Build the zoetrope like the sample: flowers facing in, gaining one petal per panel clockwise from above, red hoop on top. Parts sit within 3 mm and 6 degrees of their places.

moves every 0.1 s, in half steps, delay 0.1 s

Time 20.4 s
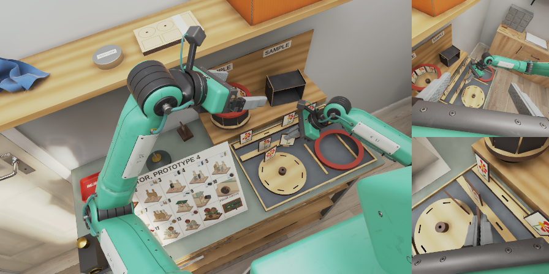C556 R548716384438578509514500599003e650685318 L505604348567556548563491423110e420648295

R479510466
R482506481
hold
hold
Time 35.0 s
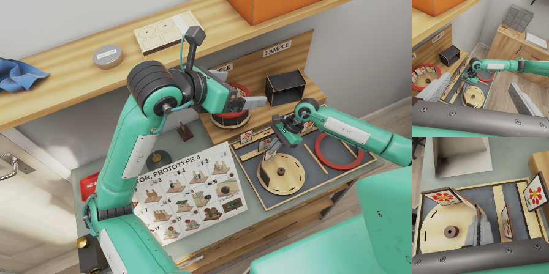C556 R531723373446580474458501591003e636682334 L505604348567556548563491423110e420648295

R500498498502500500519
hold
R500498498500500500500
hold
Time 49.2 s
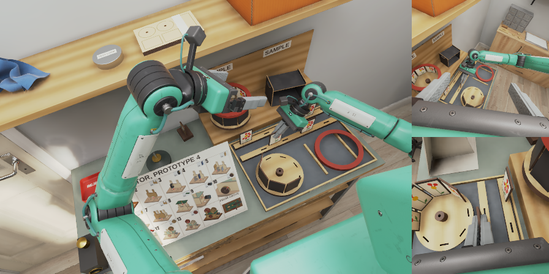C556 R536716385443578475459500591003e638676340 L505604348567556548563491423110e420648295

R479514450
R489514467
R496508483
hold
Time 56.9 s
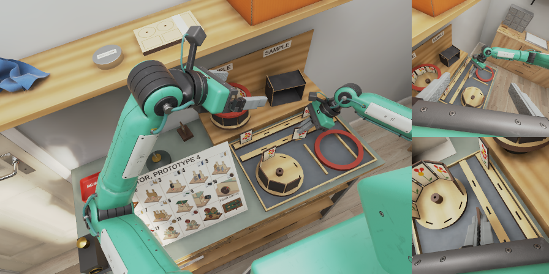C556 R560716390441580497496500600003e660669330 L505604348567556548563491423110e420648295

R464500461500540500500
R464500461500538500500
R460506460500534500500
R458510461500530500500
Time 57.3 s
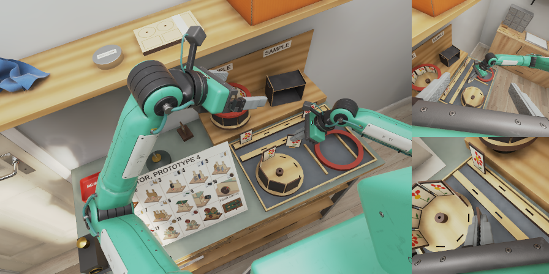C556 R552716382442580514523500597003e660674323 L505604348567556548563491423110e420648295

R459512466500518500500
R468510472
R481506483
R494502492500500500500
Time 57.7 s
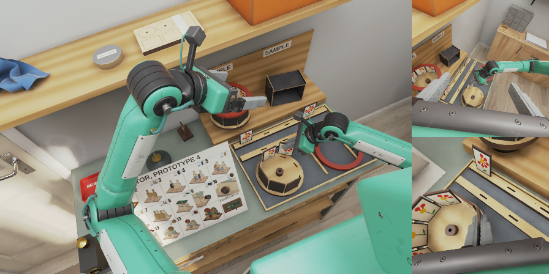C556 R544719376443580520533500594003e655681318 L505604348567556548563491423110e420648295

hold
hold
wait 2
R499498498
R495500497
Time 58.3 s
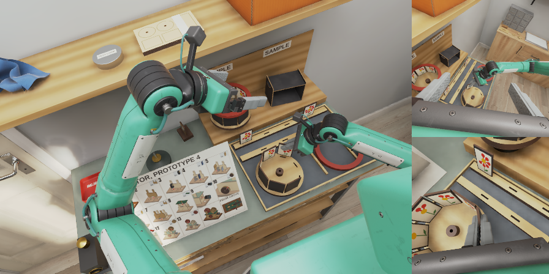C556 R544719376443580520533500594003e654682318 L505604348567556548563491423110e420648295

R493504494
R497506497
R500508498
R500510498
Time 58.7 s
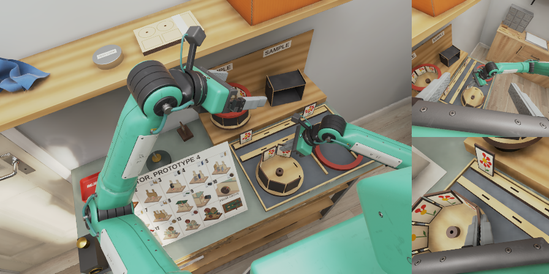C556 R543720376443580520533500594003e654682318 L505604348567556548563491423110e420648295

R500512498
R500510498
hold
hold
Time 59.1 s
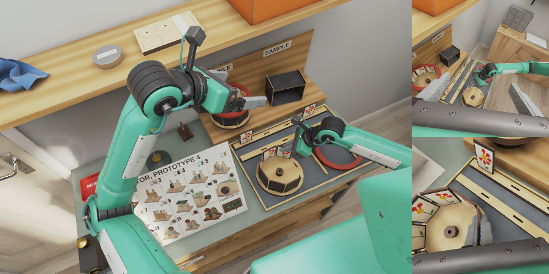C556 R543722375443580520533500594003e653683317 L505604348567556548563491423110e420648295

hold
R499500498
R494500499500492500500
R484498498500478500500
R476496498500468500500
R473496500500464502500
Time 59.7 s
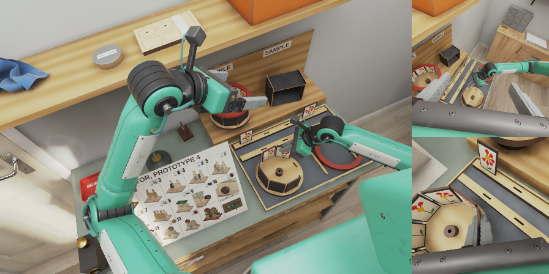C556 R542722375442580516527500596003e653682320 L505604348567556549563491423110e420648295

R474494498501462502500
R475494494502460500500
R473494492502460500500
R474494490500462500500
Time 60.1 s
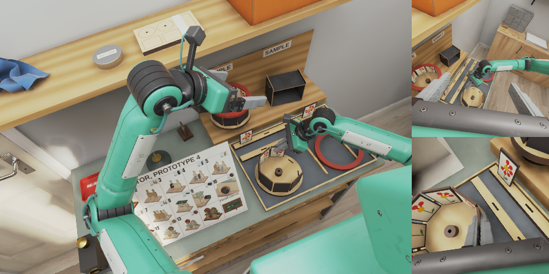C556 R537722376440580500500500600003e649680328 L505604348567556548563491423110e420648295

R476494490500462502500
R478496489501462502500
R478496487502462500500
R479496485500462500500
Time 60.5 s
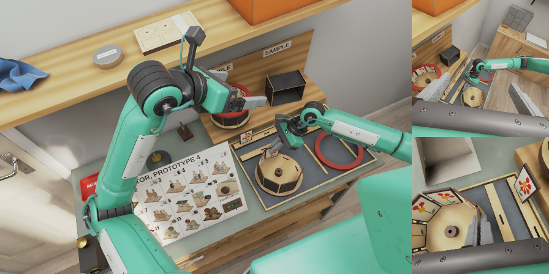C556 R531722374442579483472500596003e642678335 L505604348567556549563491423110e420648295

R479496485500462500500
R479496483502462500500
R482496481502462500500
R482496479500462500500e452500522
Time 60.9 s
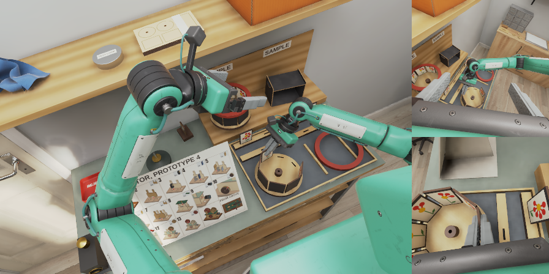C556 R527722371449580468447500585003e634677341 L505604348567556549563491423110e420648295

R485496478500462500500
R485496476502462500500
R487496476502462500500
R489498477500462500500
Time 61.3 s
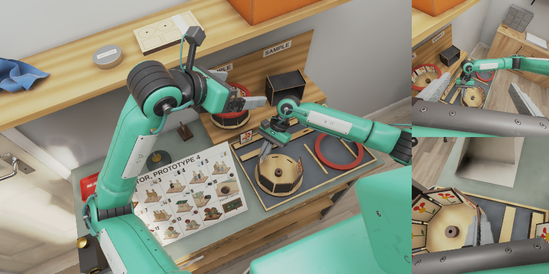C556 R523722367460580455426500567003e625677345 L505604348567556549563491423110e420648295

R491498477500462502500
R493500478500466500500
R496500483502476500500
R498500489502488500500
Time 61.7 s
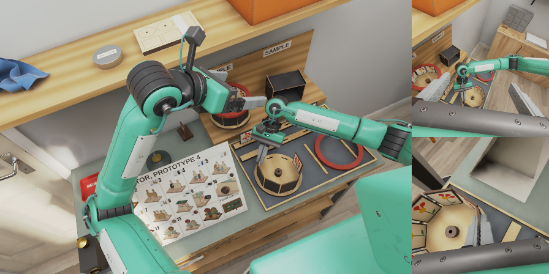C556 R521722363473580446411500545003e617675349 L505604348567556549563491423110e420648295

R501502496500496500519
hold
R500500498
hold
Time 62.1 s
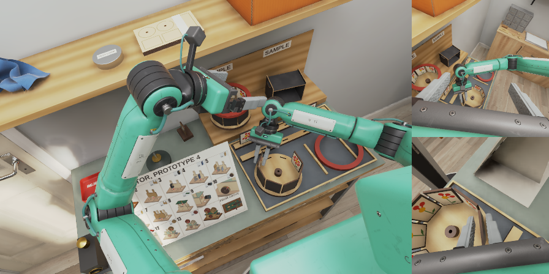C556 R521723362476580445408500540022e616675349 L505604348567556548563491423110e420648295

hold
hold
hold
hold
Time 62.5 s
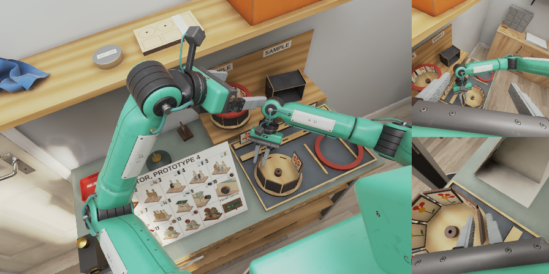C556 R521722362476580445408500540022e616674350 L505604348567556548563491423110e420648295

R503498497
hold
R502498499
hold
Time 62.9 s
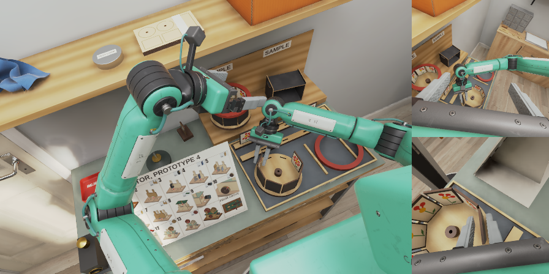C556 R521722362476580445408500540022e616675349 L505604348567556548563491423110e420648295

hold
hold
hold
R502466499
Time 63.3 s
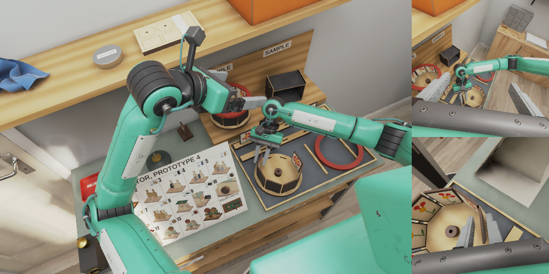C556 R521722362476580445408500540022e616674349 L505604348567556548563491423110e420648295

R501436502500502502500
R494442525497512505500
R488470544492524508504
R486488550489532510500
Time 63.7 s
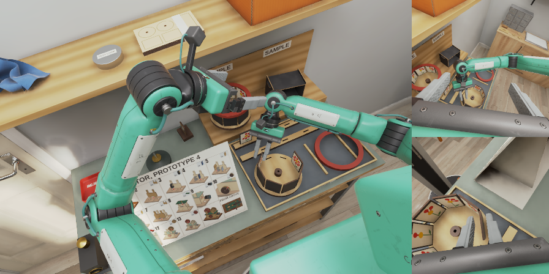C556 R521714364473579445410499543022e617672351 L505604348567556549563491423110e420648295

R485494548489534510500
R486498544489536512500
R486498542489536512500e500518484
R488498542489534510500
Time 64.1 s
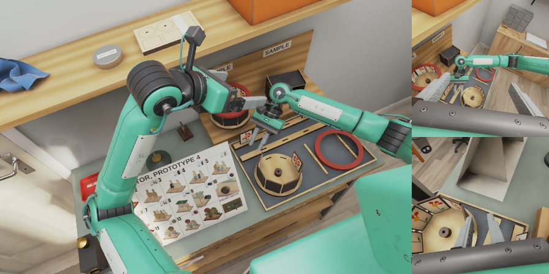C556 R517712375454572448423497564026e618673350 L505604348567556548563491423110e420648295

R486496542489534510500
R486498544489536512500
R488498544489534512500
R488498542489532510500
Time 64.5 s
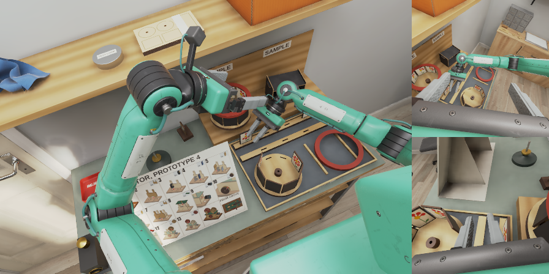C556 R514712384436564457442497581026e619676347 L505604348567556549563491423110e420648295

R489498540492528508500
R490498541494522507500
R491498537497514505500
R495498521
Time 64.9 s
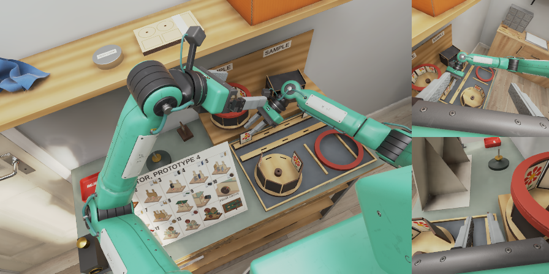C556 R512712394425557467460500591026e618678345 L505604348567556549563491423110e420648295

R499498506500502500500
hold
hold
hold
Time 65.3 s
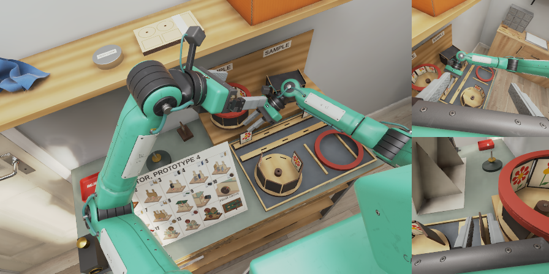C556 R511712397423556469463500593026e616678346 L505604348567556548563491423110e420648295

hold
R499522496500500498500
R497544495
R497552493500500498500
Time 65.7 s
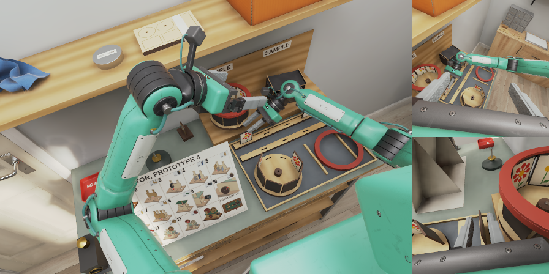C556 R511715397424557469462500593026e616678346 L505604348567556549563491423110e420648295

R499542496501500496500
R501528496
R500510498
R500502498
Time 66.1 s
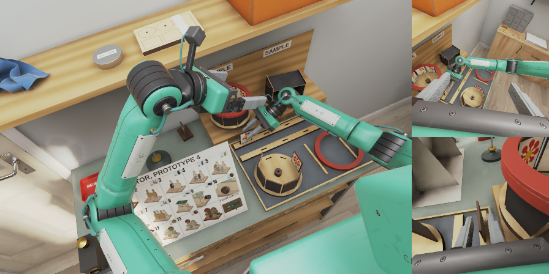C556 R511723396425558469462501593026e614680345 L505604348567556548563491423110e420648295

hold
R500498498500500500474
hold
hold
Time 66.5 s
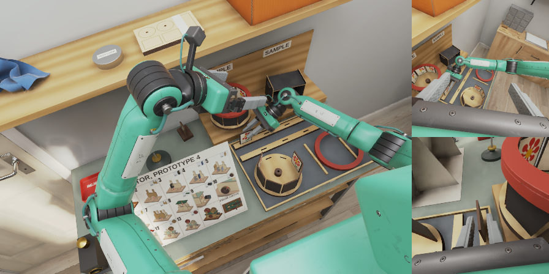C556 R511723396425558469462501593012e613680345 L505604348567556548563491423110e420648295

hold
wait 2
R501478496
R506460493
R525460481
